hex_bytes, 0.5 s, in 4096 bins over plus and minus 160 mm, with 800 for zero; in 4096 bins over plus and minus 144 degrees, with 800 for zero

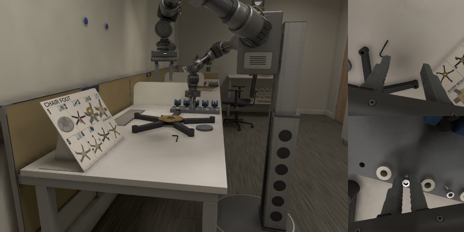R 143 375 1872, 0 100 0, 94 0 35, 13. L -44 97 1128, 0 100 0, -97 0 -23, 50. Base. Camera 429, 0 24 97, 100 0 0

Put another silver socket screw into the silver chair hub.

7ED7F26928008007F9FFF8008008008008008008BA800800800
